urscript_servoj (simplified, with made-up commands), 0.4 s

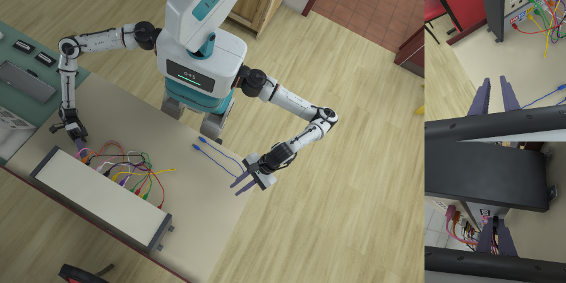R joints 70 61 -121 74 51 58 116, 563 -283 865, 66 76 0, 0 0 -100, 12. L joints 85 88 -67 118 99 -76 -1, 445 345 1029, 43 -27 -86, -54 -84 0, 24. Torso joints 334. Base. Camera 760 218 2099, -39 -3 -92, -39 91 13
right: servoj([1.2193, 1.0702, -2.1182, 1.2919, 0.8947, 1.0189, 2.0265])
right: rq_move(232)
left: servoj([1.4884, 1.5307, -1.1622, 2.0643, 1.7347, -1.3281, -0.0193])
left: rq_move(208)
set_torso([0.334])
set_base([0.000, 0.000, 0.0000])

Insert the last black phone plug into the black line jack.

right: servoj([1.2179, 1.0362, -2.1097, 1.2410, 0.8981, 1.0178, 2.0541])
right: rq_move(255)
left: servoj([1.4869, 1.5261, -1.1637, 2.0590, 1.7329, -1.3281, -0.0206])
set_base([0.000, 0.000, 0.0002])
